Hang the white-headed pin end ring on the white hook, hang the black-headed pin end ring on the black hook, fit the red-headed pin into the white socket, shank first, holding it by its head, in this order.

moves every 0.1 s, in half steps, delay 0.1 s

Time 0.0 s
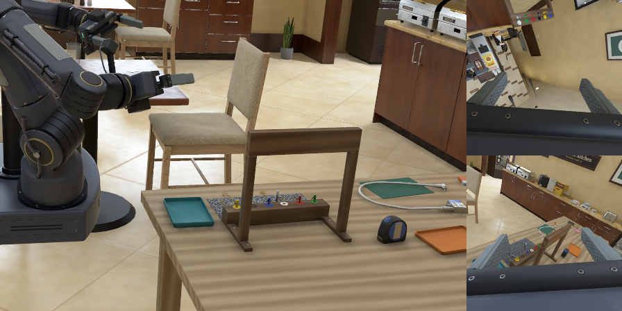C520 R475589597562507578572457446110e379548586 L436588717587507451548463580110e323569700

hold
L509504505510504501500
L521510513527510503500
L532516519541514503500
L537518523547516503500
L539518524547518503500
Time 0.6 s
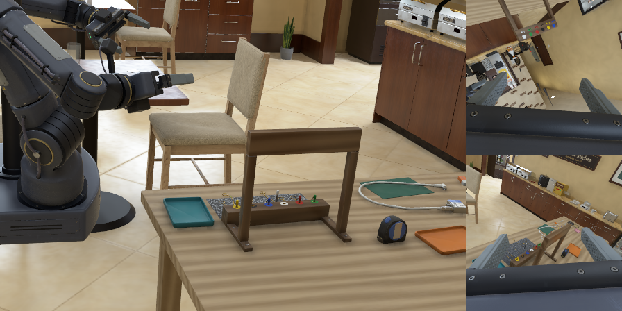C520 R475589598562507578572457446110e379548586 L442590720582522447555445562110e329563709

L540520524547520503496
L541520522548520501500
L541520522548522501496
L541520522546524501500
L544522521544526500497
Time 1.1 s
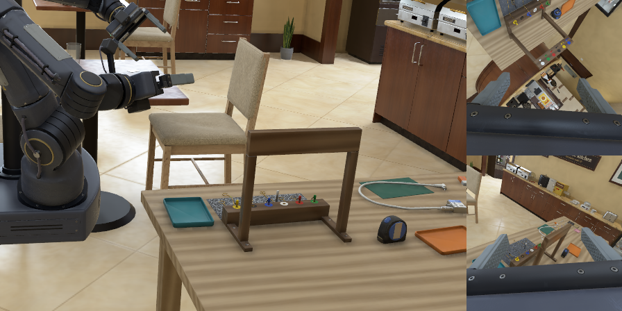C520 R475589598562507578572457446110e379548586 L453596726570547447565427520102e344554720

L544522519542528499500
L547522518542530499496
L547524516540532499500
L548524514539534498497
L551526513537536498500
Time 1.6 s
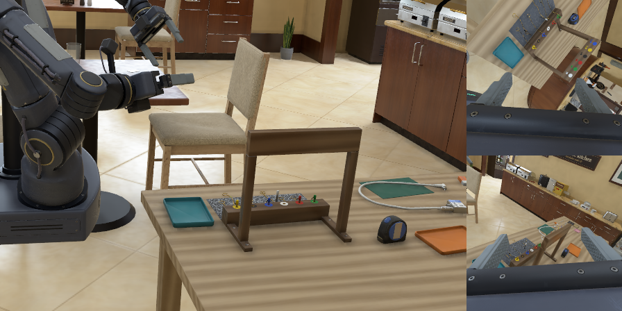C520 R475589598562507578572457446110e379548586 L465602731555567450563427472092e364548726

L553528512537538498496
L553528512535538497500
L554528510533540496497
L553530505530540498500
L556532504530540498496
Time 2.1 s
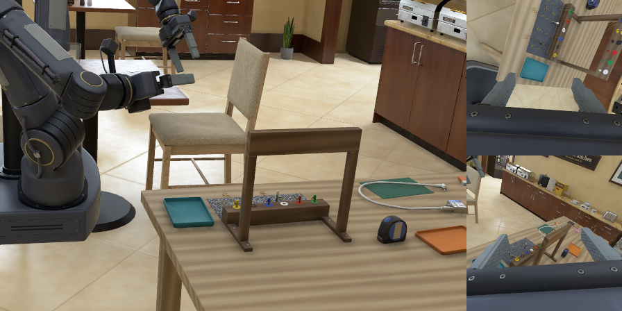C520 R475589598562507578572457446110e379548586 L480610734539581456542442431085e388545727

L556534502529542495500
L558538503529544495496
L557540500527544494500
L558542496525544496496
L559544493523546495500
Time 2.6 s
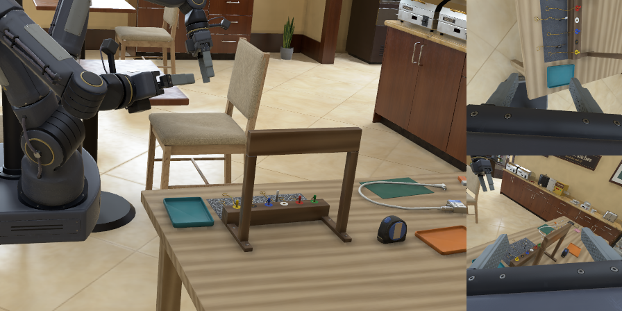C520 R476589598562507578572457446110e379548586 L496621734526590465507462408073e410548727

L559546493523546495496
L560550491521548494500
L559552486519548494496
L558554484519548494500
L558558484518548496496
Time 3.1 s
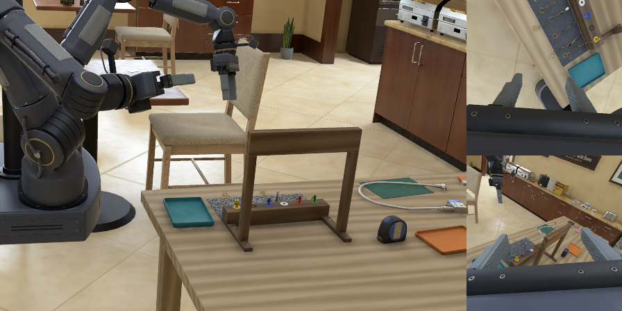C520 R476589598562507578572457446110e379548586 L512635731516595473463480409065e431558726

L557562481516548495500
L556566479515548494496
L553570475513548494500
L551576475512550496489
L547580474512550496500e562566479
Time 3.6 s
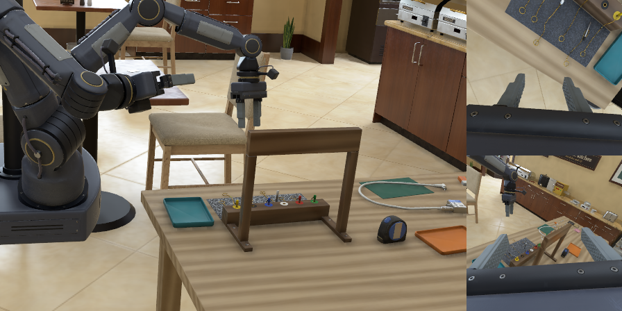C520 R476589597562507578572457446110e379548586 L528654725508598480425493434046e449573723

L543584472512550496486
L539590471510548495500
L533594471508542496500
L525596475507534498500
L518590477505522497500
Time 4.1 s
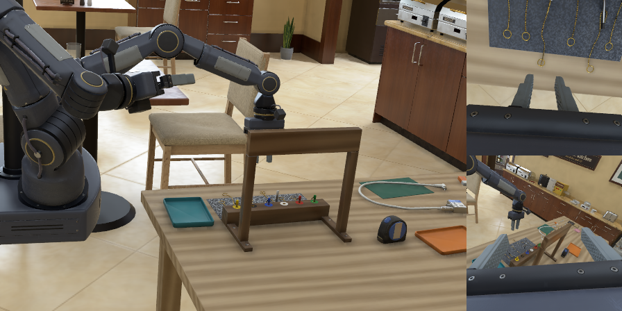C520 R476589597562507578572457446110e379548586 L538679717503599486405499470032e463593718

L510580482503512499500
L504562489
L502536494
L499512497501500498500
hold
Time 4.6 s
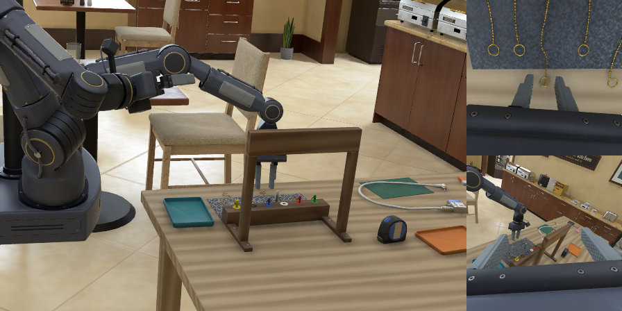C520 R476589597562507578572457446110e379548586 L540693714503599487403500475032e466603716

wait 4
L497496501
hold
hold
L497500501
L497508501
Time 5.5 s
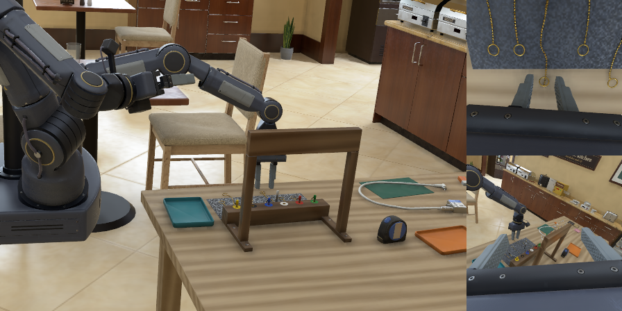C520 R476589597562507578572457446110e379548586 L540692714503599487403500475032e466603716

L496518501
L496522501
L497518501
hold
L498502499
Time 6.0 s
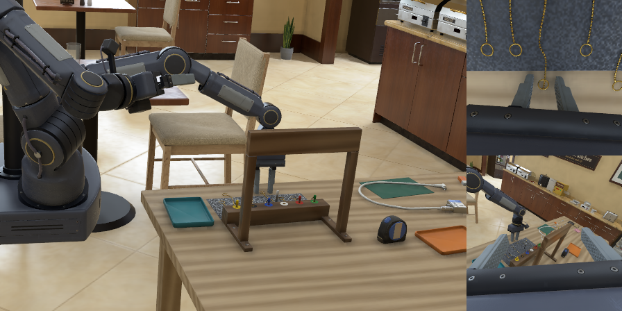C520 R476589597562507578572457446110e379548586 L539697715503599487403500475032e467605716

hold
L498502499500500500484
hold
hold
hold
hold
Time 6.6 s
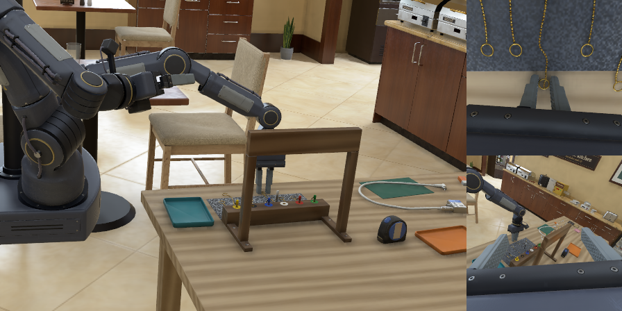C520 R476589597562507578572457446110e379548586 L539697715503599487403500475017e467605716

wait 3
L500492494498500499493
L503478486496500499500
L505462479494500498500
L507454473492500497504
L510442465491498497500
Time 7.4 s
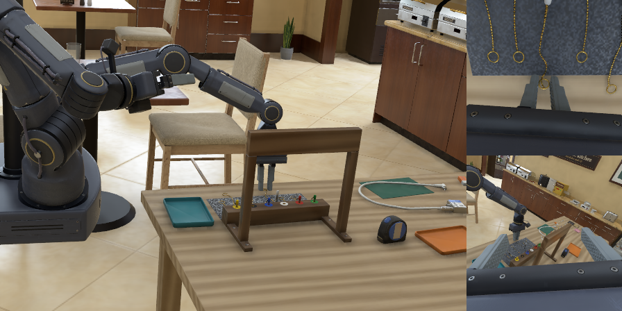C520 R476589597562507578572457446110e379548586 L541690710504598483403500475017e466602716

L512432458489498496500
L512420451487498496500
L512414451486498497500
L514408452484498497500
L513412456485500495500
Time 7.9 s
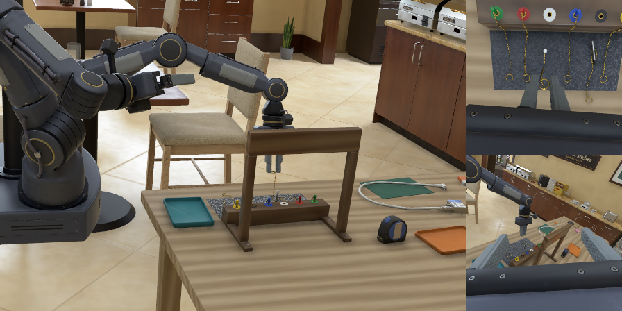C520 R476589597562507578572457446110e379548586 L545670698508596472404500473017e464594714

L511408461485500495500
L507410467484498497500
L506410475484498497500
L504412480483498494500
L501410485483498494500
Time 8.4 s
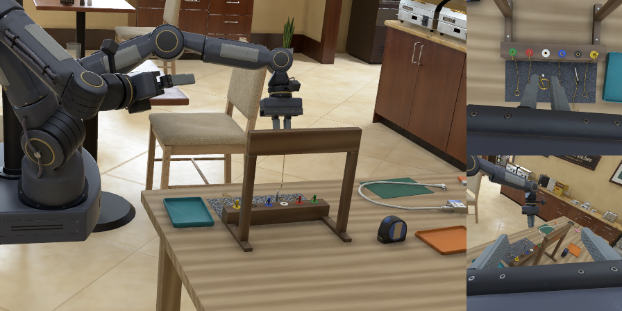C520 R476589597562507578572457446110e379548586 L547646690513590459404500472017e462589713

R497498501 L495410484483498494500
L487418475481498494500
L478430465480498496500
L470444458482498496500e464448507
L466456451483498494500
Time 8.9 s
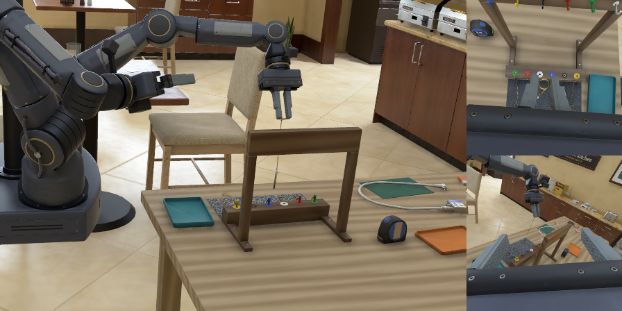C520 R476589598562507578572457446110e379548586 L544626682518581445405500470017e455578716

L458466437483498494500
L449476426485498495500
L446490416485498495500
L446502410487498496500
L456510418488500498500
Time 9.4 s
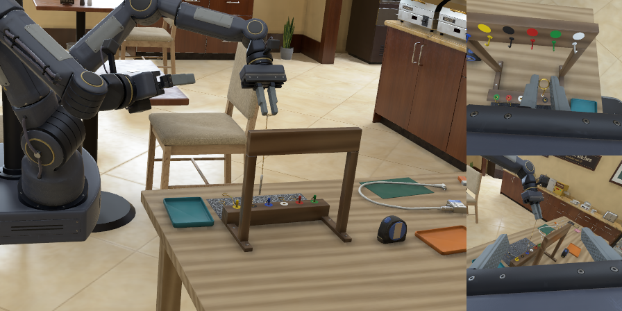C520 R476589597562507578572457446110e379548586 L531621662523572434405500468017e443565717

L465510423490500499500
L474510440492500497500
L475508449494500498500
L485506463496498499500
L495506471
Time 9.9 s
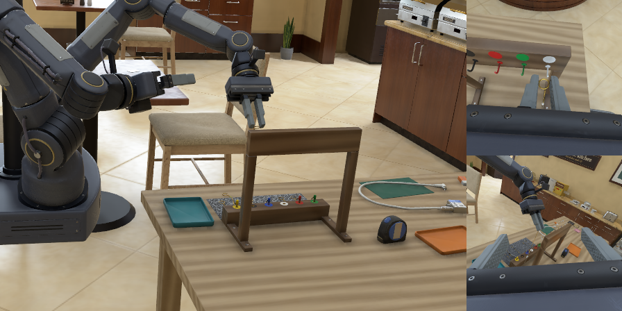C520 R476589597562507578572457446110e379548586 L525624646524567430406499467017e441562715

L499506483
hold
hold
hold
hold
